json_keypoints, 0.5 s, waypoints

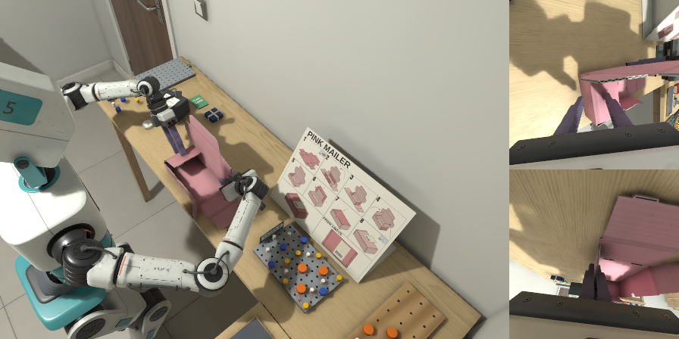R 554 -111 32, 4 76 -65, -100 2 -3, 2. L 497 80 71, -1 -53 -85, -1 -85 53, 52. Base. Camera 123 -796 1125, 40 47 -79, 76 -65 0
{"right": {"points": [549.3, -202.1, 110.3, 564.9, -111.6, 32.3, 542.5, -111.2, 31.6]}, "left": {"points": [498.8, 144.0, 173.0, 497.0, 49.8, 90.6, 497.9, 110.5, 52.4]}, "base": [0.0, 0.0, 0.000]}

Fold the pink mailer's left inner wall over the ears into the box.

{"right": {"points": [548.0, -200.6, 110.0, 563.9, -110.0, 32.3, 542.8, -109.5, 31.4]}, "left": {"points": [497.6, 101.4, 165.2, 496.4, 49.6, 54.1, 497.4, 98.5, 42.6]}}
